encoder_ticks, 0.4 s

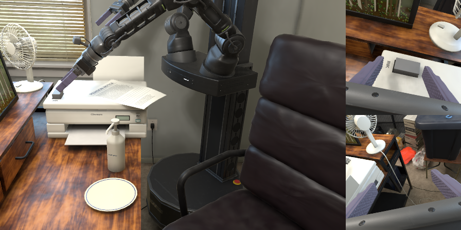R joints 13 -40 -20 144 12 23 128, 393 -379 358, 79 2 -61, -1 -100 -4, 110. L joints -17 47 -7 84 11 11 147, 737 3 214, 62 -35 -70, -50 -87 0, 80. Torso joints 580. Camera 1087 1202 656, -54 -73 -42, -82 57 5
2200,1589,1821,3684,2180,2311,3505,110,1859,2581,1968,3007,2173,2169,3718,80,580

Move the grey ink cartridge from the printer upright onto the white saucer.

2200,1589,1821,3684,2180,2311,3505,110,1838,2647,1950,2953,2181,2161,3731,80,580
